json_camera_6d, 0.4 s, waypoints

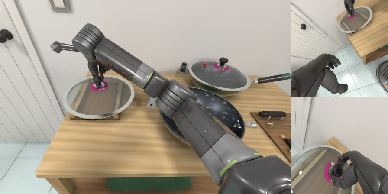R -202 -78 613, -7 77 64, -13 -64 76, 48, tips 15 15 124, 24 79 125, 6 78 125, -10 40 66, -22 39 59. L -404 111 230, -2 91 42, 18 41 -89, 67, tips 15 -6 124, 21 -88 126, 4 -87 125, -12 -88 122, -27 -87 110. Base. Head -30 33. Camera 460, 7 -77 -64
{"right": {"position": [-0.202, -0.078, 0.613], "rotation": [-0.990, 0.032, -0.140, -0.127, -0.641, 0.757], "gripper": 0.048, "thumb": [0.015, 0.015, 0.124], "index": [0.024, 0.079, 0.125], "middle": [0.006, 0.078, 0.125], "ring": [-0.010, 0.040, 0.066], "little": [-0.022, 0.039, 0.059]}, "left": {"position": [-0.404, 0.111, 0.230], "rotation": [0.983, -0.060, 0.171, 0.180, 0.415, -0.892], "gripper": 0.067, "thumb": [0.015, -0.006, 0.124], "index": [0.021, -0.088, 0.126], "middle": [0.004, -0.087, 0.125], "ring": [-0.012, -0.088, 0.122], "little": [-0.027, -0.087, 0.110]}, "base": [0.000, 0.000, 0.000], "head": [-0.524, 0.577]}

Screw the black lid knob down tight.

{"right": {"position": [-0.202, -0.078, 0.614], "rotation": [-0.841, 0.299, -0.451, -0.537, -0.567, 0.625], "gripper": 0.048, "thumb": [0.015, 0.015, 0.124], "index": [0.024, 0.079, 0.125], "middle": [0.006, 0.078, 0.125], "ring": [-0.010, 0.040, 0.066], "little": [-0.021, 0.039, 0.059]}, "left": {"position": [-0.404, 0.111, 0.230], "rotation": [0.983, -0.060, 0.171, 0.181, 0.414, -0.892], "gripper": 0.067, "thumb": [0.015, -0.006, 0.124], "index": [0.021, -0.088, 0.125], "middle": [0.004, -0.088, 0.125], "ring": [-0.012, -0.087, 0.122], "little": [-0.028, -0.090, 0.108]}, "base": [0.000, 0.000, 0.000], "head": [-0.523, 0.578]}
